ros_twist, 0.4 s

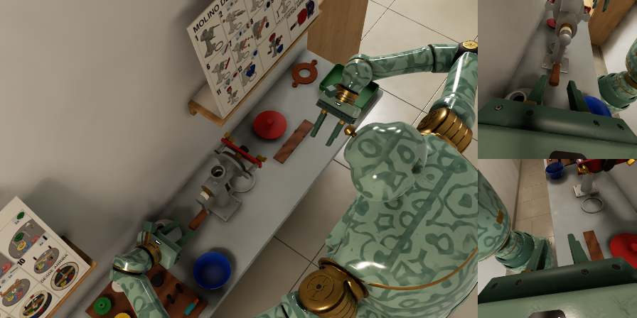R 369 -185 934, 0 79 -61, 100 0 0, 41. L 516 254 912, 0 -85 -52, -100 0 0, 41. Base. Camera -9 536 2315, 34 -34 -88, -79 -61 -7

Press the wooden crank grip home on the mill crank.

right_twist: {linear: {x: 0.000, y: 0.000, z: 0.000}, angular: {x: 0.00, y: 0.00, z: 0.00}}
right_gripper: {position: 0.041}
left_twist: {linear: {x: 0.002, y: -0.002, z: -0.061}, angular: {x: 0.40, y: 0.00, z: 0.00}}
left_gripper: {position: 0.041}
cmd_vel: {linear: {x: 0.000, y: 0.000}, angular: {z: 0.000}}
